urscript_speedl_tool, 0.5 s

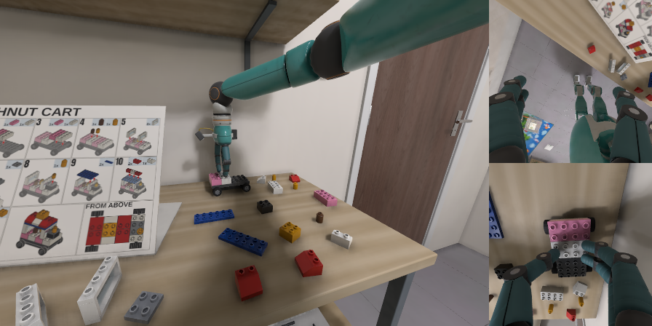R -70 168 530, 0 100 1, -33 -2 95, 32, tips 0 -25 145, 12 24 146, -12 24 146. L -406 -100 -7, 0 100 0, 69 0 72, 126, tips 0 75 145, 12 -74 147, -12 -74 147. Base. Head -46 15. Camera 239, 0 26 97, 100 0 0

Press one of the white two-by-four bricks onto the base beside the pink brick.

speedl(in_tool([-0.052, -0.033, -0.105, 0.00, -0.01, 0.01]), a=5) # right
rq_move(127) # right
set_thumb([0.000, -0.034, -0.002]) # right
set_index([0.000, 0.038, 0.000]) # right
set_middle([0.000, 0.037, -0.002]) # right
speedl(in_tool([0.000, 0.000, 0.000, 0.00, 0.00, 0.00]), a=5) # left
rq_move(0) # left
set_thumb([0.000, 0.000, 0.000]) # left
set_index([0.000, 0.000, 0.000]) # left
set_middle([0.000, 0.000, 0.000]) # left
set_base([0.001, 0.000, 0.000])
set_head([0.00, 0.00])
